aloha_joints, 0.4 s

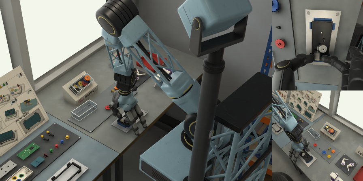R joints -26 40 -35 134 69 24 104, 522 -39 828, 4 1 -100, -99 -12 -5, 20, tips 0 -22 158, 30 106 171, 0 21 161, -30 104 172. Torso joints 515. Camera -540 1043 2237, 52 -57 -63, -73 -68 1
[-0.448, 0.693, -0.612, 2.342, 1.208, 0.413, 1.814, 0.13, 0.000, -0.022, 0.158, 0.030, 0.106, 0.171, 0.000, 0.021, 0.161, -0.030, 0.104, 0.172, 0.515]

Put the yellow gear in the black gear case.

[-0.462, 0.681, -0.634, 2.343, 1.178, 0.426, 1.837, 0.16, 0.000, -0.026, 0.158, 0.030, 0.123, 0.159, 0.000, 0.024, 0.161, -0.030, 0.123, 0.159, 0.515]
